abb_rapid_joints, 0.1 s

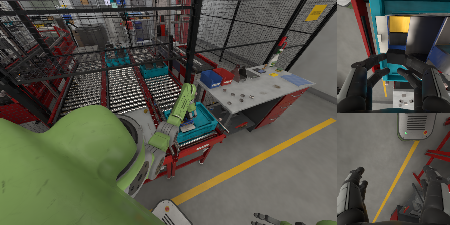R joints 19 -36 59 95 107 163 -3, 354 -292 203, 0 0 -100, 0 100 0, 126, tips 18 -74 147, 18 74 147, -18 74 147, -18 -74 147. L joints 18 28 33 47 146 124 6, 646 337 234, 18 -11 -98, 43 90 -2, 31, tips 18 24 146, 18 -24 146, -18 -16 145, -18 16 145. Torso joints 835. Base. Head 43 46. Camera 92 56 883, 51 48 -72, 68 -73 0
T_ROB_R: MoveAbsJ [19.2,-35.6,58.9,94.5,106.7,163.0,-2.6], vmax, fine, tool0;
T_ROB_R: g_MoveTo 126.1;
T_ROB_R: Set_thumb [18.4,-73.8,146.7];
T_ROB_R: Set_index [18.4,73.7,146.7];
T_ROB_R: Set_middle [-18.4,73.7,146.7];
T_ROB_R: Set_ring [-18.4,-73.7,146.7];
T_ROB_L: MoveAbsJ [17.8,28.0,32.6,47.2,146.1,123.9,5.8], vmax, fine, tool0;
T_ROB_L: g_MoveTo 31.2;
T_ROB_L: Set_thumb [18.1,23.6,146.2];
T_ROB_L: Set_index [18.4,-23.5,146.5];
T_ROB_L: Set_middle [-18.4,-16.5,144.8];
T_ROB_L: Set_ring [-18.4,16.1,145.0];
Set_torso [834.6];
Set_base [0.0,0.0,0.0];
Set_head [43.0,45.8];

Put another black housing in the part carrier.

T_ROB_L: MoveAbsJ [17.9,29.4,31.1,45.8,146.5,123.1,6.5], vmax, fine, tool0;
T_ROB_L: g_MoveTo 16.4;
T_ROB_L: Set_thumb [18.1,19.5,145.1];
T_ROB_L: Set_index [18.4,-17.4,145.2];
T_ROB_L: Set_ring [-18.4,16.9,144.8];
